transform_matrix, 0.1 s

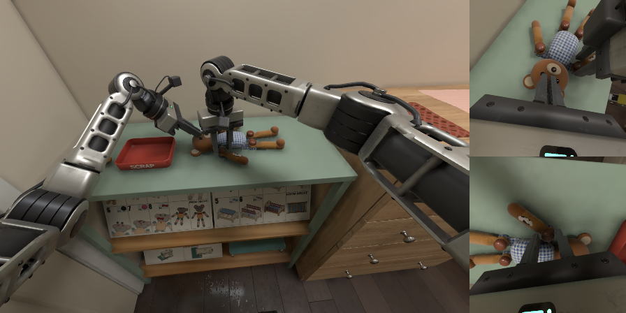R 533 -2 37, 1 0 -100, -30 95 0, 32. L 586 77 57, 19 -64 -74, -96 -28 -1, 5. Base. Camera 121 -7 372, 73 -6 -68, -8 -100 0
right matrix: -0.953 -0.301 0.005 0.533 -0.301 0.953 0.003 -0.002 -0.006 0.001 -1.000 0.037; gripper: 0.032
left matrix: 0.199 -0.961 0.193 0.586 -0.716 -0.277 -0.641 0.077 0.670 -0.011 -0.743 0.057; gripper: 0.005
base: 0.000 0.000 0.000

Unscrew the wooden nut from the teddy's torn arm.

right matrix: -0.993 0.121 -0.002 0.534 0.121 0.993 0.003 -0.002 0.002 0.003 -1.000 0.036; gripper: 0.040
left matrix: 0.208 -0.960 0.186 0.586 -0.725 -0.279 -0.629 0.077 0.656 -0.003 -0.755 0.045; gripper: 0.008
